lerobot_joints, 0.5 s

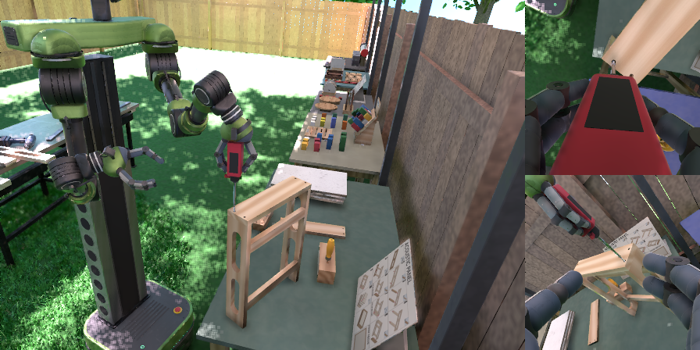R joints 41 -5 138 105 -86 80, 479 -260 1397, 89 41 -20, 22 -77 -60, 54, tips 0 -36 145, 12 35 146, -12 35 146. L joints -35 64 65 -32 -103 -140, 670 -129 1412, -1 0 -100, 94 34 -1, 35, tips 0 26 144, 12 -26 146, -12 -26 146. Torso joints 832. Base. Camera 1154 -918 1867, -40 79 -46, 88 47 6
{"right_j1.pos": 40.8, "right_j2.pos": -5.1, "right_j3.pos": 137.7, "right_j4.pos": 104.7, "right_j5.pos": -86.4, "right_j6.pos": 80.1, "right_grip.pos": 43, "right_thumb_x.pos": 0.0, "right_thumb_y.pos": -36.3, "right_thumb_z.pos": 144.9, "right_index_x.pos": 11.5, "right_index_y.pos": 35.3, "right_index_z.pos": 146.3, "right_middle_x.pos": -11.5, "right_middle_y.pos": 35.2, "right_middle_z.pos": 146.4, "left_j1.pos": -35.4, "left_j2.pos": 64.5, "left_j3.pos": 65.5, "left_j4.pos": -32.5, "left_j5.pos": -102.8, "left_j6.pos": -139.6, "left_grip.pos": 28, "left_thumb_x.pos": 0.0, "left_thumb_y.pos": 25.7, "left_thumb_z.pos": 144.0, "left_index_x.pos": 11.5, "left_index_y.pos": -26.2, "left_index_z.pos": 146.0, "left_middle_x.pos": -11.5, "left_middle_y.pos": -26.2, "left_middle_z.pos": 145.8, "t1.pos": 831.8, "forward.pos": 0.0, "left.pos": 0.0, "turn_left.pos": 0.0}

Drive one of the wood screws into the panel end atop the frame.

{"right_j1.pos": 40.6, "right_j2.pos": -4.7, "right_j3.pos": 137.3, "right_j4.pos": 104.5, "right_j5.pos": -86.2, "right_j6.pos": 80.1, "right_grip.pos": 44, "right_thumb_x.pos": 0.0, "right_thumb_y.pos": -35.9, "right_thumb_z.pos": 145.0, "right_index_x.pos": 11.5, "right_index_y.pos": 35.6, "right_index_z.pos": 146.3, "right_middle_x.pos": -11.5, "right_middle_y.pos": 35.5, "right_middle_z.pos": 146.4, "left_j1.pos": -35.4, "left_j2.pos": 63.5, "left_j3.pos": 64.6, "left_j4.pos": -32.2, "left_j5.pos": -101.5, "left_j6.pos": -138.7, "left_grip.pos": 16, "left_thumb_x.pos": 0.0, "left_thumb_y.pos": -13.0, "left_thumb_z.pos": 124.4, "left_index_x.pos": 11.5, "left_index_y.pos": 10.4, "left_index_z.pos": 129.3, "left_middle_x.pos": -11.5, "left_middle_y.pos": 9.6, "left_middle_z.pos": 129.0, "t1.pos": 831.3, "forward.pos": 0.0, "left.pos": 0.0, "turn_left.pos": 0.0}
